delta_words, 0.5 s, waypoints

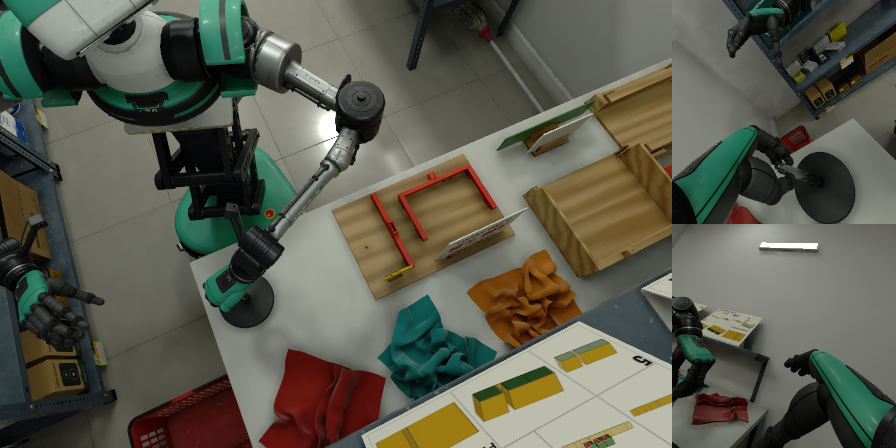R -468 747 82, 78 52 -35, 31 -80 -52, 96, tips 15 -12 123, 21 106 124, 4 106 125, -13 107 122, -28 104 102. L -225 838 142, 1 100 -1, 86 0 50, 8, tips 16 -35 124, 24 -59 125, 6 -57 124, -10 -42 56, -22 -42 51. Base. Camera 1791, 0 94 33, 100 0 0

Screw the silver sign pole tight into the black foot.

R right 0t500500500i500500500m500500500r500500500 L down 1 cw 60 close 8t499491497i499506498m500502499r500500500l500500500 B500500500
